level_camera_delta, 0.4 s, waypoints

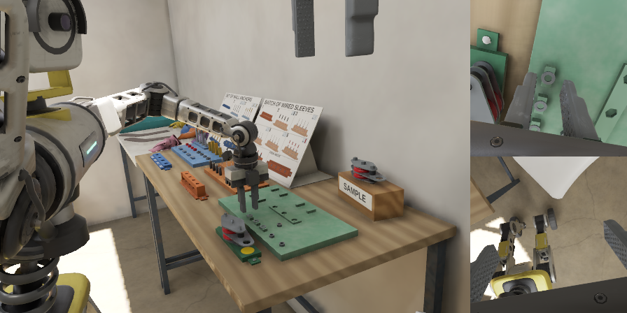R 89 -2 362, 0 100 0, 18 0 -98, 110. L 3 412 938, -1 100 1, 91 1 41, 26. Base. Camera 1308, -2 27 96, 100 9 0

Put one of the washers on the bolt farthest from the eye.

R500500500 L500519499500500500500 B500500500
